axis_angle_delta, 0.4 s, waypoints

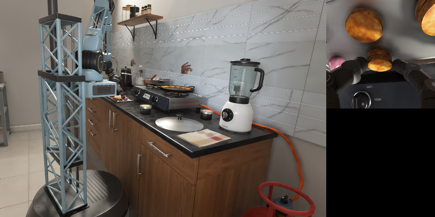R 480 291 855, 44 -24 -86, 50 87 1, 39, tips 0 -33 176, 30 117 164, 0 29 178, -30 119 162. Base. Camera -464 -1168 1157, 68 69 -23, 72 -69 7

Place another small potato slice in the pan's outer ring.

position: -2.6 0.6 3.2; gripper: 2.4; thumb: 0.0 0.5 -0.1; index: 0.0 -0.6 0.4; middle: 0.0 -0.7 -0.2; ring: 0.0 -1.2 0.9
